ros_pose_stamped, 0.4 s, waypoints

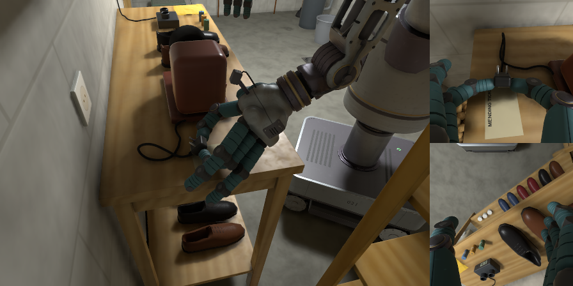R 642 118 179, 0 0 -100, 0 100 0, 202, tips 0 -119 232, 37 116 235, 0 116 235, -37 116 235. L 529 790 26, 70 41 -59, 51 -86 0, 30, tips 0 32 208, 37 -124 232, 0 -26 211, -37 -124 232. Camera 315 1222 488, 28 -68 -68, -92 -39 2
right_pose: {position: {x: 0.6421, y: 0.1182, z: 0.1786}, orientation: {x: 0.000, y: -1.000, z: 0.001, w: 0.001}}
right_gripper: {position: 0.2017}
right_thumb: {thumb_x: 0.0000, thumb_y: -0.1190, thumb_z: 0.2321}
right_index: {index_x: 0.0368, index_y: 0.1163, index_z: 0.2347}
right_middle: {middle_x: 0.0000, middle_y: 0.1163, middle_z: 0.2347}
right_ring: {ring_x: -0.0368, ring_y: 0.1163, ring_z: 0.2347}
left_pose: {position: {x: 0.5288, y: 0.7903, z: 0.0257}, orientation: {x: -0.859, y: -0.237, z: -0.438, w: 0.119}}
left_gripper: {position: 0.0298}
left_thumb: {thumb_x: 0.0000, thumb_y: 0.0318, thumb_z: 0.2077}
left_index: {index_x: 0.0368, index_y: -0.1240, index_z: 0.2321}
left_middle: {middle_x: 0.0000, middle_y: -0.0264, middle_z: 0.2106}
left_ring: {ring_x: -0.0368, ring_y: -0.1243, ring_z: 0.2322}

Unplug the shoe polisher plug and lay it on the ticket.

right_pose: {position: {x: 0.6421, y: 0.1181, z: 0.1787}, orientation: {x: 0.000, y: -1.000, z: 0.000, w: 0.000}}
left_pose: {position: {x: 0.5180, y: 0.7826, z: 0.0165}, orientation: {x: -0.869, y: -0.233, z: -0.422, w: 0.113}}
left_gripper: {position: 0.0148}
left_thumb: {thumb_x: 0.0000, thumb_y: 0.0235, thumb_z: 0.2039}
left_index: {index_x: 0.0369, index_y: -0.1236, index_z: 0.2323}
left_middle: {middle_x: 0.0000, middle_y: -0.0114, middle_z: 0.2035}
left_ring: {ring_x: -0.0369, ring_y: -0.1240, ring_z: 0.2324}
